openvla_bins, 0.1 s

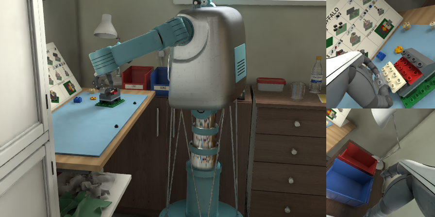R 133 -426 2313, 0 96 29, -90 -13 41, 96, tips 15 -12 123, 21 106 124, 4 106 125. L -279 -79 1870, 0 96 29, 92 11 -38, 16, tips 17 -25 106, 17 -69 107, 7 -44 63. Base. Camera 557, 0 -96 -29

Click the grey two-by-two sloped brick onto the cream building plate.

128 128 128 128 128 128 255 128 128 128 128 128 128 128 128 128 128 123 127 128 128 128 53 128 129 128 128 127 128 128 128 128 128 128 128
